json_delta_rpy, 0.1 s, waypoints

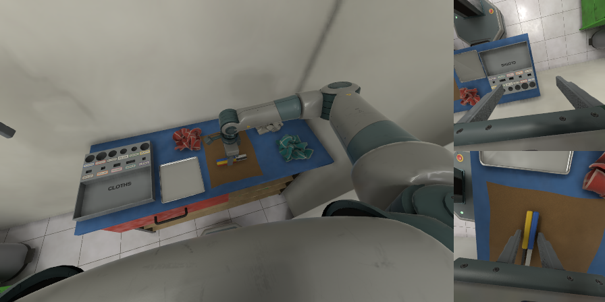R 485 -100 813, 0 0 -100, 100 3 0, 40. L 484 543 1169, 0 0 -100, 0 100 0, 128. Base. Head -12 58. Camera 122 -12 1487, 51 -11 -85, -21 -98 0

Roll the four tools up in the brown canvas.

{"right": {"position": {"x": 0.4, "y": -0.4, "z": 26.8}, "rotation": {"roll": 0.1, "pitch": -0.1, "yaw": 0.0}}, "left": {"position": {"x": 0.1, "y": 0.5, "z": -0.3}, "rotation": {"roll": 0.1, "pitch": -0.1, "yaw": 0.0}}, "base": {"forward": -0.1, "left": -0.1, "turn_left": 0.0}, "head": {"pan": -0.1, "tilt": -0.2}}
